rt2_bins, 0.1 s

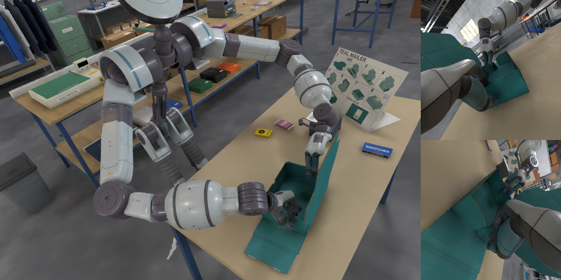R 777 -139 846, 47 8 -88, -14 99 1, 0, tips 22 48 132, 28 66 135, 9 56 79. L 718 99 847, 14 -38 -91, -25 88 -40, 0, tips 23 -44 152, 26 -69 153, 8 -57 80. Base. Camera 1049 -662 1673, -61 52 -60, 73 67 -17

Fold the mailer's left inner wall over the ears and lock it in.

0 128 128 128 128 128 128 255 128 128 128 128 128 128 128 128 128 128 128 126 128 128 128 255 128 129 129 128 127 128 128 128 128 128 128 128
